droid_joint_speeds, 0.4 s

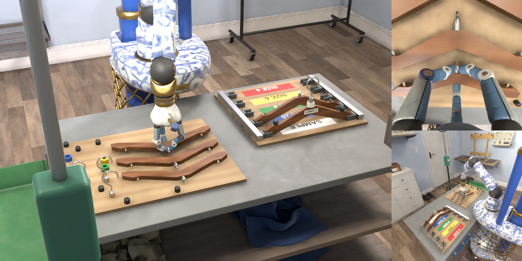R joints 4 43 -11 106 16 32 94, 504 -100 36, 0 1 -100, -50 -87 -1, 23, tips 0 -11 146, 10 7 146, -30 17 146. Torso joints 480. Base. Camera 1868 -476 921, -82 28 -51, 33 94 -2

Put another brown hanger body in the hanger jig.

[-0.12, -0.54, 0.14, 0.51, 0.08, -0.34, -0.11, 0.95, 0.000, -0.003, 0.003, 0.006, -0.001, 0.004, -0.006, 0.005, 0.002, 0.000, 0.000, 0.000, 0.000]
